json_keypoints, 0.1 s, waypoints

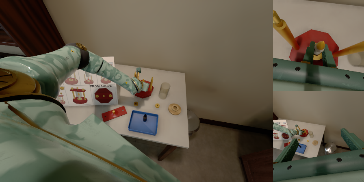R 373 -203 1448, 62 60 -50, 74 -67 12, 110. L 539 321 863, 70 15 -70, 21 -98 0, 20. Base. Head 37 53. Camera 89 43 1488, 48 36 -80, 60 -80 0
{"right": {"points": [298.4, -275.1, 1507.9, 325.1, -159.5, 1440.5, 421.0, -246.0, 1455.5]}, "left": {"points": [455.6, 302.4, 947.1, 543.7, 301.1, 863.2, 535.1, 340.6, 863.3]}, "base": [0.0, 0.0, 0.000], "head": [0.638, 0.929]}

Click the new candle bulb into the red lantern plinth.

{"right": {"points": [299.8, -275.4, 1507.5, 326.6, -159.7, 1440.2, 422.4, -246.3, 1455.1]}, "left": {"points": [455.5, 302.2, 937.5, 540.9, 310.5, 853.0, 536.7, 330.0, 853.0]}, "base": [0.2, -0.2, -0.001]}
